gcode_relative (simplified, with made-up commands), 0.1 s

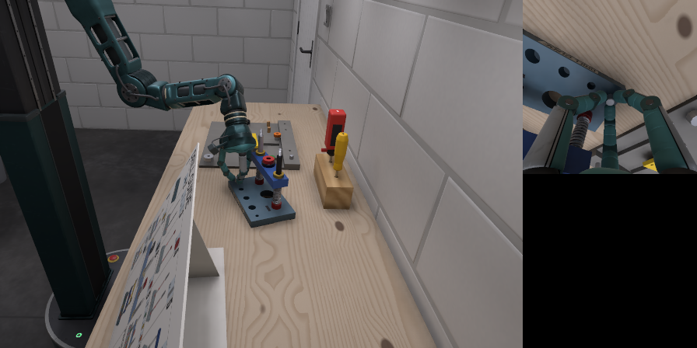R 488 -159 40, 0 0 -100, -32 95 0, 13, tips 0 -15 152, 13 8 152, -13 7 153. Base. Camera 499 -1008 547, 6 86 -51, 100 -4 4

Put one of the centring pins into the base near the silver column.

G91 G1 X0.0 Y0.0 Z0.0 A0.0 B0.0 C0.0 S20.7
M100 (thumb) 0.0 -4.1 0.1
M100 (index) 3.3 2.2 0.0
M100 (middle) -3.2 2.1 0.0
